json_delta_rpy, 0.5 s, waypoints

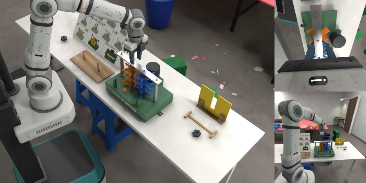R 490 -137 240, 0 -1 -100, 96 29 0, 37. Base. Camera -46 -1087 1252, 33 57 -75, 87 -49 1

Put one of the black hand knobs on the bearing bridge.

{"arm": {"position": {"x": 73.5, "y": -91.9, "z": 1.7}, "rotation": {"roll": 0.1, "pitch": 0.1, "yaw": 33.8}}, "base": {"forward": 0.1, "left": 0.0, "turn_left": 0.0}}
